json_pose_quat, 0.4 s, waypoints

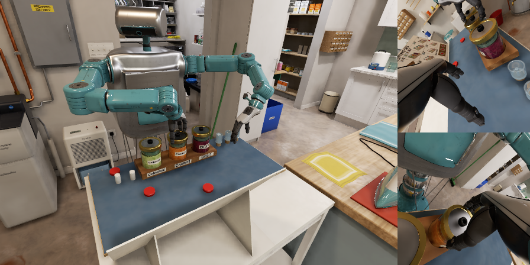R 403 -10 1043, 1 1 -100, -65 76 0, 80, tips 15 0 125, 22 95 125, 4 95 125. L 501 261 1025, 0 -1 -100, -27 96 -1, 96, tips 15 13 123, 21 -106 124, 4 -107 125. Base. Camera 1086 -331 1480, -74 46 -49, 51 86 4
{"right": {"position": [0.403, -0.010, 1.043], "rotation": [0.004, -0.347, 0.938, 0.002], "gripper": 0.080, "thumb": [0.015, 0.000, 0.125], "index": [0.022, 0.095, 0.125], "middle": [0.004, 0.095, 0.125]}, "left": {"position": [0.501, 0.261, 1.025], "rotation": [0.001, 0.134, -0.991, 0.003], "gripper": 0.096, "thumb": [0.015, 0.013, 0.123], "index": [0.021, -0.106, 0.124], "middle": [0.004, -0.107, 0.125]}, "base": [0.000, 0.000, 0.000]}

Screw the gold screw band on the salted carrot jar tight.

{"right": {"position": [0.403, -0.009, 1.033], "rotation": [-0.001, 0.014, 1.000, 0.005], "gripper": 0.066, "thumb": [0.018, 0.045, 0.119], "index": [0.020, 0.065, 0.124], "middle": [0.004, 0.081, 0.124]}, "left": {"position": [0.503, 0.261, 1.024], "middle": [0.005, -0.107, 0.125]}}
